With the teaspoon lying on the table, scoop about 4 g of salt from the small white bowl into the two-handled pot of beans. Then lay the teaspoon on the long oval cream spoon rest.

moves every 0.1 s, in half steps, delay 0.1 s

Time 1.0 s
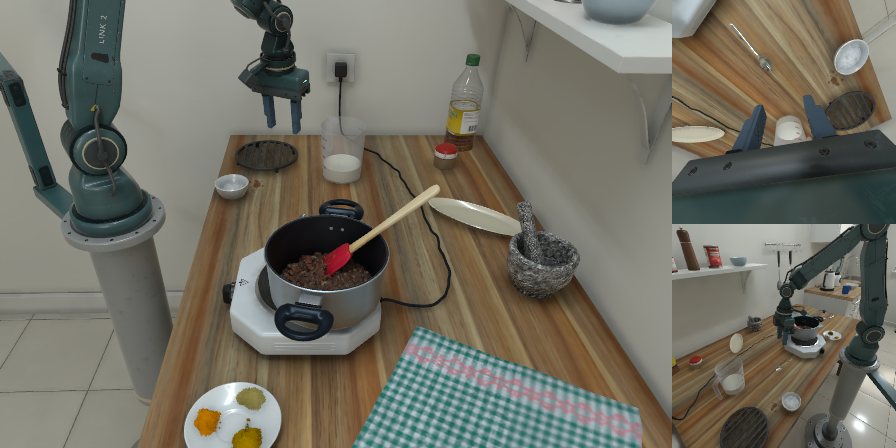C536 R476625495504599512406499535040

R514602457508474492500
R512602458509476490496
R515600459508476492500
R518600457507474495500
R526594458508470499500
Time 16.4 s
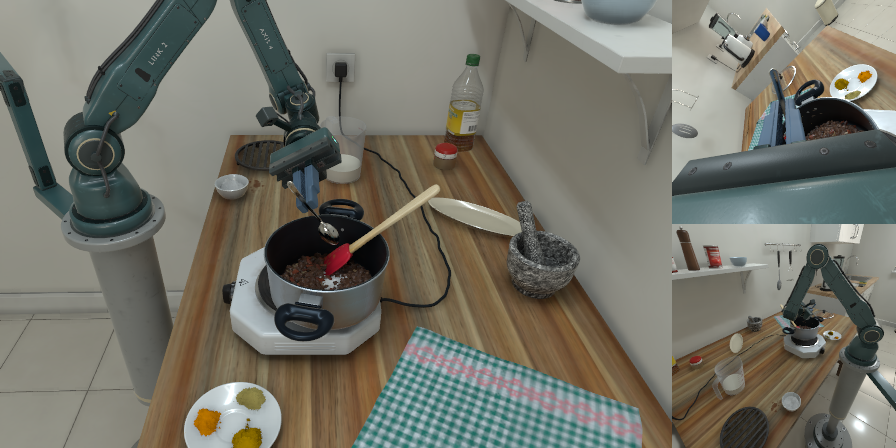C536 R492607415507532406419557513006

R522506571526514474500
R528510569525514476500
R532514564525516478500
R537520560525518478500
R543526558524520479500
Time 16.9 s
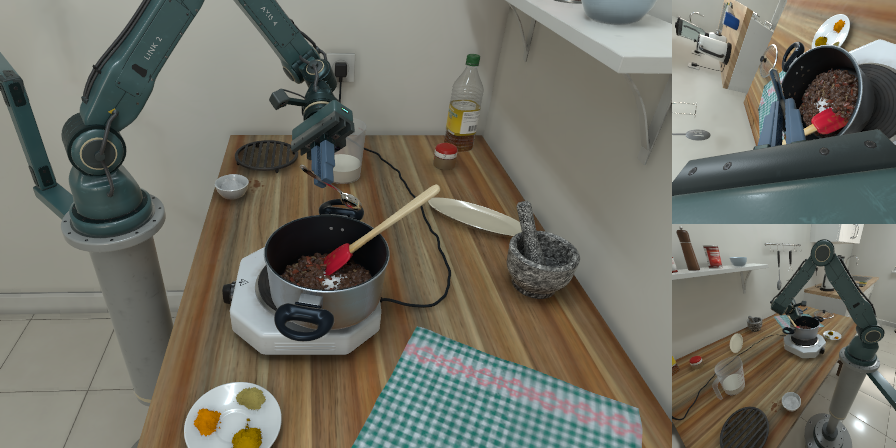C536 R499610433503552415437567539006

R546530556524520479500
R548532551524520479500
R552534549524520479500
R555538550524520481500
R556538550526520480500
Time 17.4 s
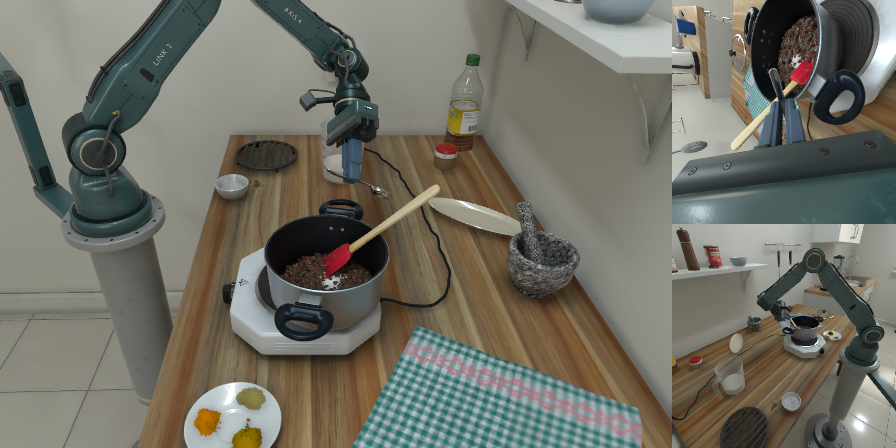C536 R513619447499569428460566563006

R556538550526520480500
R557538552526520480500
R558540553524520481500
R559540555524520481500
R559540555526520480500
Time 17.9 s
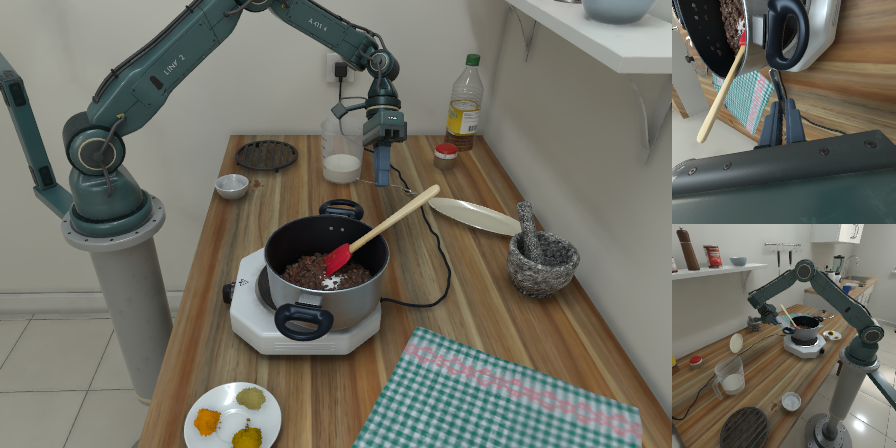C536 R528630461501584446485554583006

R561540554527520482500
R561542556528520484500
R561544556530520483500
R563544555529520481500
R563542555528518484500
